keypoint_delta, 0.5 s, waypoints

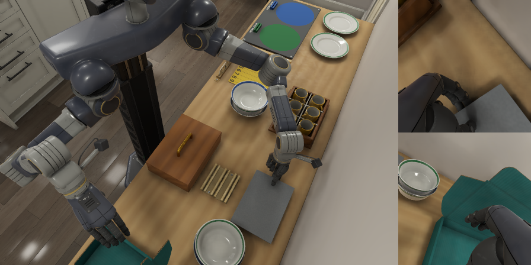R -226 749 217, 0 100 0, 70 0 -72, 96, tips 15 -12 123, 21 106 124, 4 106 125, -13 107 122, -28 104 102. L 280 989 423, -28 83 -48, -41 -56 -72, 19, tips 16 -31 123, 23 -65 125, 6 -65 124, -10 -40 65, -21 -39 58. Base. Camera 1877, 0 84 54, 100 0 0

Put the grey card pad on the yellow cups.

R500500500 L496502493492488487500504501t499507502i500497501m500496501r500500501l500500500 B500500500
